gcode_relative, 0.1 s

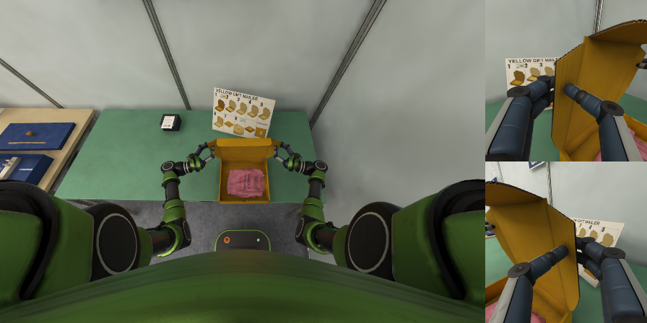R 569 -181 273, 78 62 8, 61 -79 7, 0, tips 0 -5 141, 12 10 145, -12 11 145. L 567 164 273, 78 -62 8, -61 -79 -7, 0, tips 0 5 142, 12 -10 145, -12 -11 146. Base. Head 0 62. Camera 98 0 993, 47 0 -88, 0 -100 0

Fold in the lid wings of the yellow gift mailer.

T1 G91 G1 X-1.1 Y1.1 Z0.0 A0.1 B-0.4 C-1.1 S0.0
T2 G91 G1 X-1.0 Y-1.0 Z0.0 A-0.2 B-0.4 C1.0 S0.0
